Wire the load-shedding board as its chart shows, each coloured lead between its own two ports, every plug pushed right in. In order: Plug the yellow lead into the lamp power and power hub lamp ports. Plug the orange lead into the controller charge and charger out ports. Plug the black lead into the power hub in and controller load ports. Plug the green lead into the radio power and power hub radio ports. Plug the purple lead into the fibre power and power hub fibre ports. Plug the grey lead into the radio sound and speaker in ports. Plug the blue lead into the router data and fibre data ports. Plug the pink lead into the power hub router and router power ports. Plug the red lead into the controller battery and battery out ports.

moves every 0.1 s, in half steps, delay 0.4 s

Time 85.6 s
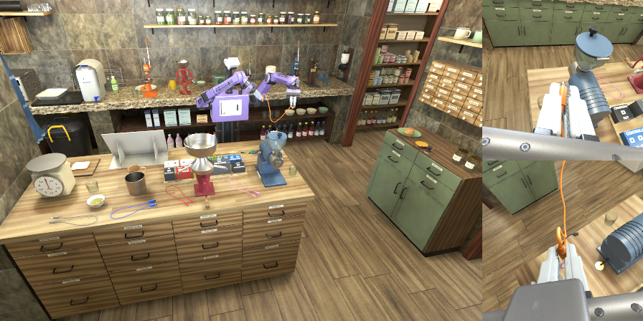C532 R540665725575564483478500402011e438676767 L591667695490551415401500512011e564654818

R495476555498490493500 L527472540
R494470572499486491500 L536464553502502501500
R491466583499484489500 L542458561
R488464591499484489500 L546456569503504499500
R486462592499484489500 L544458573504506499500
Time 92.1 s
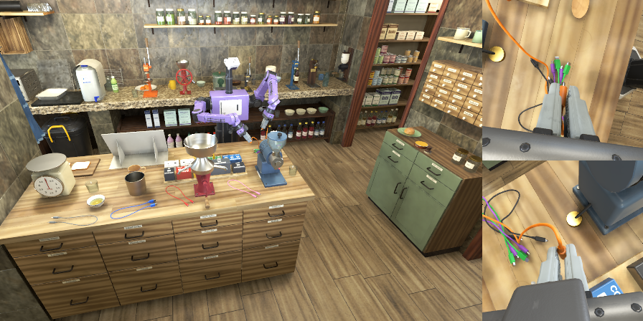C532 R521739703562578491484501401011e418711754 L545728738466594490472500596011e563651823

hold
hold
hold
hold
B500500498
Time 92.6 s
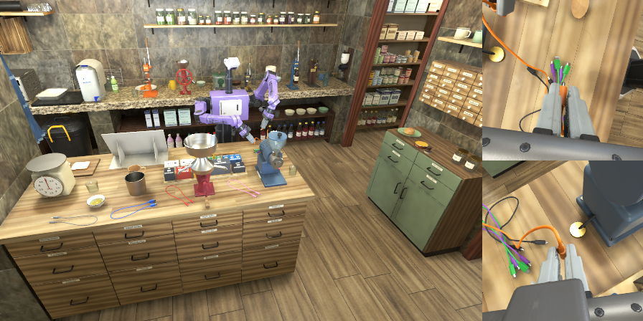C532 R527741703566574490485500401011e422713754 L545728738466594490472500596011e563651823

B500500487
B500500470
R494500498 L494500498 B500500453
B500500444
B500500445
B500500456
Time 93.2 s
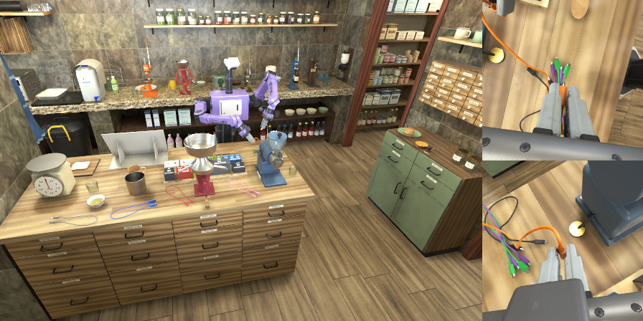C532 R527741702566574490485500401011e421713755 L545728738466593490473500596011e563651822

B500500473
L508498502
R508500500
hold
L500500500
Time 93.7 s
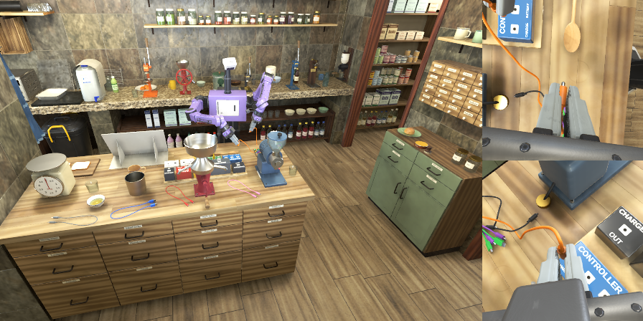C532 R495741695563574478466501406011e403713766 L520728726465594497491500600011e554651806

R497498501
hold
hold
hold
hold
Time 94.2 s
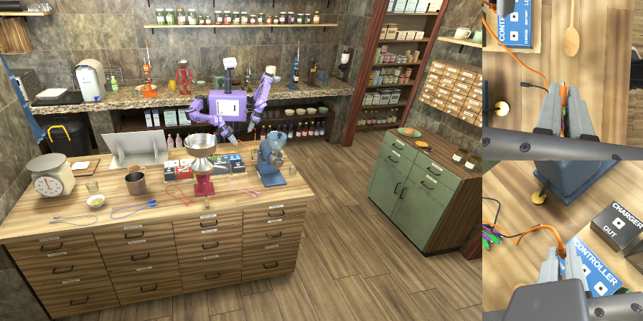C532 R494741695562575477465500406011e402713767 L519728725465593497493500600011e554651805

hold
hold
hold
hold
hold
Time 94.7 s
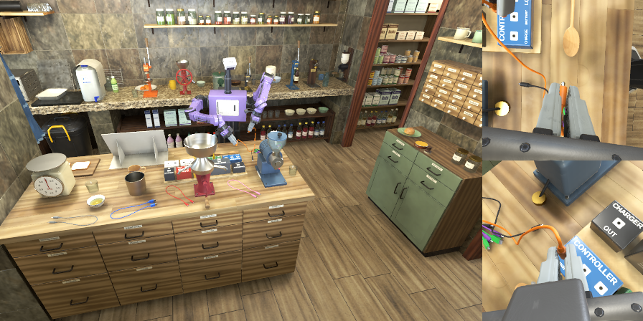C532 R494741695563574477465500406011e402713767 L519728725465593497493500600011e554651805

hold
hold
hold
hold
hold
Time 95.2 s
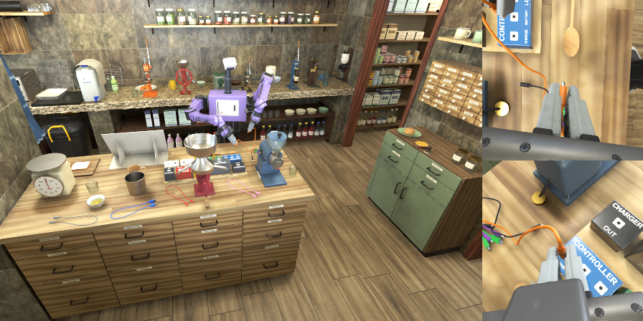C532 R494741695563574477465500406011e402713767 L518728725465593497493500600011e554651805

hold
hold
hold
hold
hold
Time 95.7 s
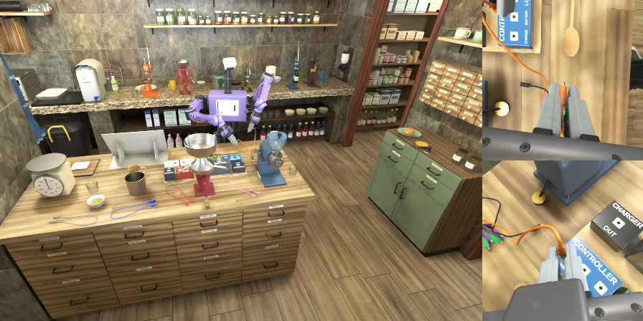C532 R494741695563574477465500406011e402713767 L518728725465594497493500600011e554651805

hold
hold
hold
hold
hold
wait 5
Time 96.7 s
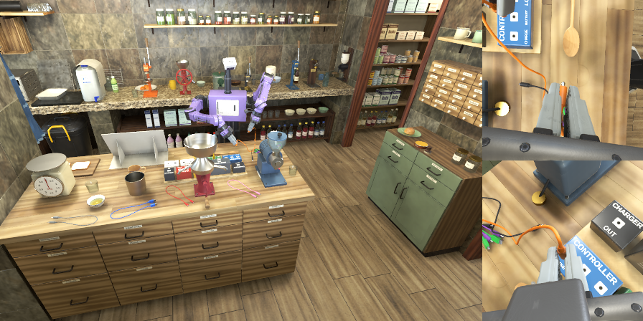C532 R494741695563574477465500406011e402713767 L518728725465594497493500600011e554651805

R500502500
R505518497496496492500
R511538493495492484500
R511560491494492479500
R507570490493492481500
R505566491
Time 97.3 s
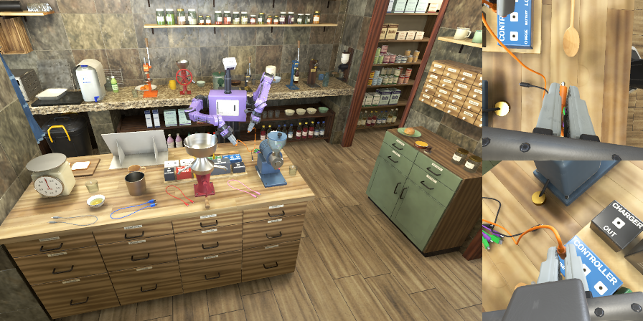C532 R494741695563574477465500406011e402713767 L518728725465594497493500600011e554651805

R504556495
R505542497499500497500
R504532499
R503520499
hold
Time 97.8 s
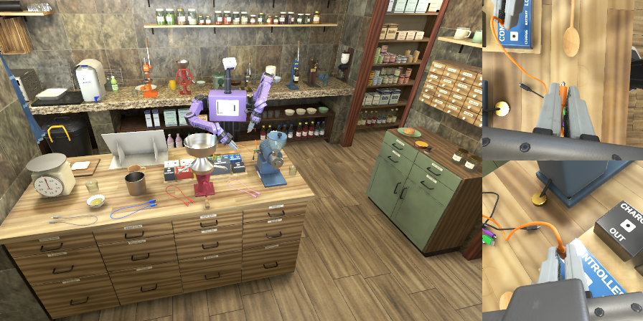C532 R496753693572566478470500405011e401723768 L518728725465594497493500600011e554651805

hold
hold
hold
R501500503
R501504503
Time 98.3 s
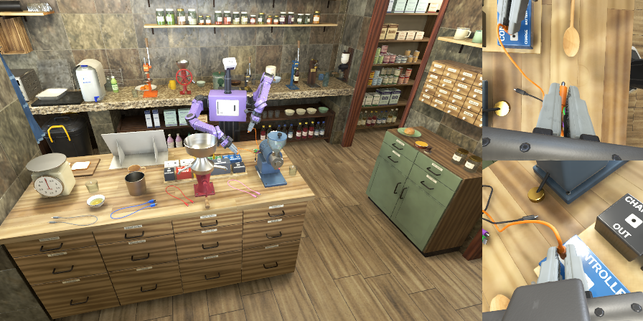C532 R496758693572566477470500405011e402727769 L518728725465594497493500600011e554651805

R502506501
R500508500
R500508500
R502508501
R500510500
R500512500
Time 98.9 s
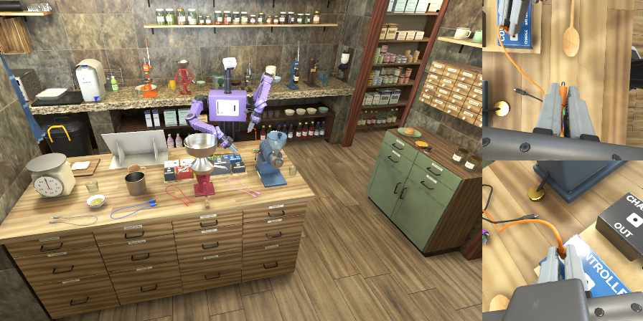C532 R496759693572566477470500405011e402727769 L518728725465594497493500600011e554651805

R500514500
R500514500
R499516502
R499518502
R499522502
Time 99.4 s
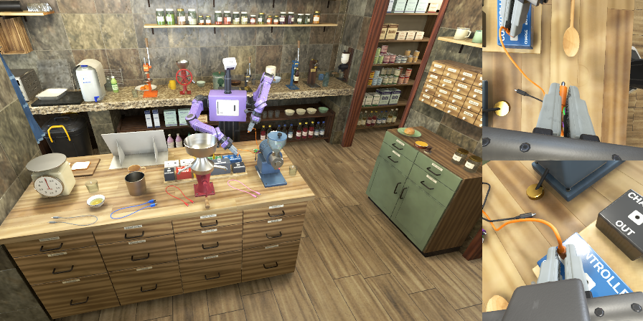C532 R497761693572566477470500405011e402728769 L518728725465593497493500600011e554651805

R500524500
R502526501
R502528501
R502528501
R501502498500500500500
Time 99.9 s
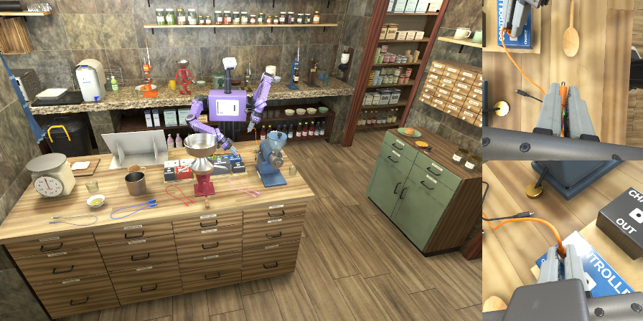C532 R496763693573564476470499405011e402729769 L518728726465594497493500600011e554651805

R500502500501500503500
hold
hold
R500502500
hold
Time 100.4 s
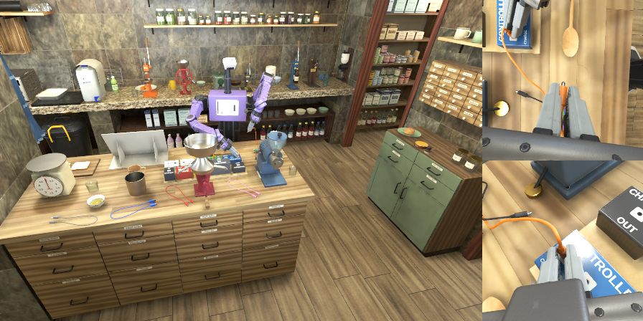C532 R496764693573564476469499405011e402730769 L518728726465594497493500600011e554651805

hold
R500502500502500501516
R500502500501498503500
hold
hold
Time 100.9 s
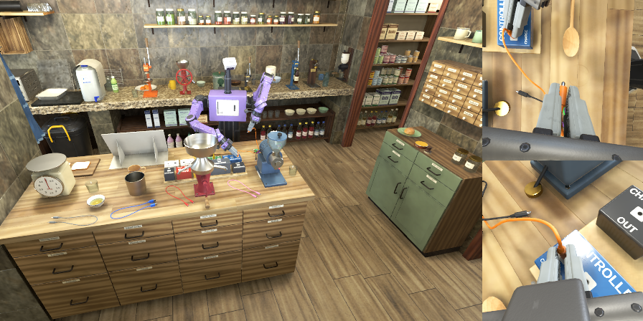C532 R497764693573565476469499405011e402730769 L518728725465594497493500600011e554651805

hold
R497498501 L500502500501504498500
R495494503 L499504496500512494500
R492490504 L500504494501520490500
R491488503 L499506491500524487500
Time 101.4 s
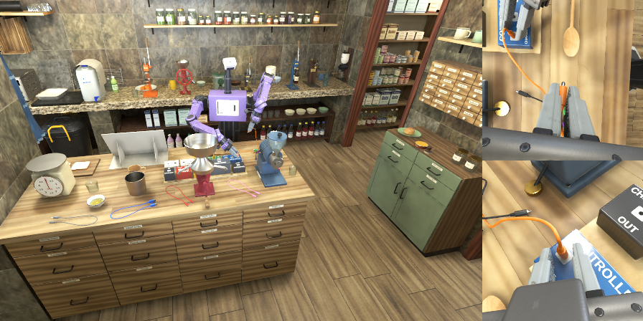C532 R497764693572565477470500405027e402729769 L518728725465593497493500600011e554651805

R479476506 L498510485498534485500
R465460510502500501500 L498518472496546478500
R452446525503498503500 L497526461494558473500
R441442540505494506500 L495532450491566468500
R443460555503488509500 L491534443489568469500
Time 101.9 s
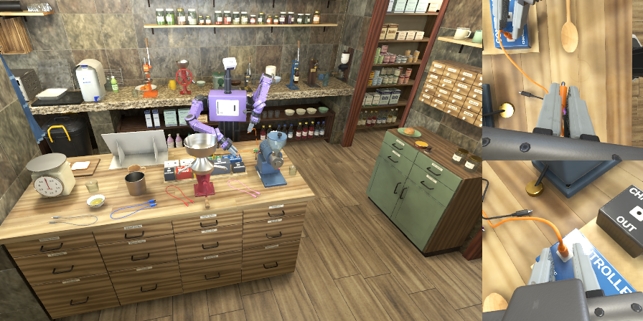C532 R496763693572565477470500405027e401729769 L518729725469595501502500600011e552652803

R452490567505484512500 L489534436486568471500
R466512563505484512500 L487534433482568471500
R478522550505486512500 L487534429479566473500
R488520532 L483532426476566476500
L480530424475566480500
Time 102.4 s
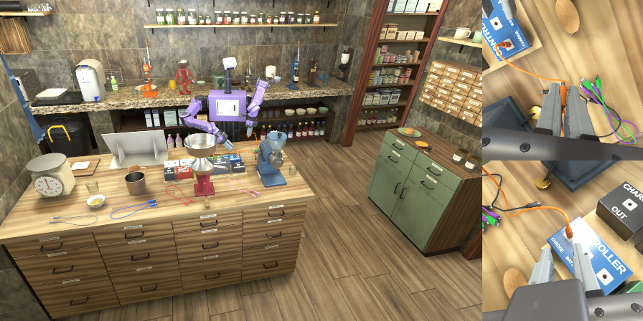C532 R485753700571568481473500404027e390724771 L518734715490599505544500590011e544657792

L478528422474566482500e484534472
L476526421472564483500
L477524419471564487500
L475524419469564490500
L471520418469564492500
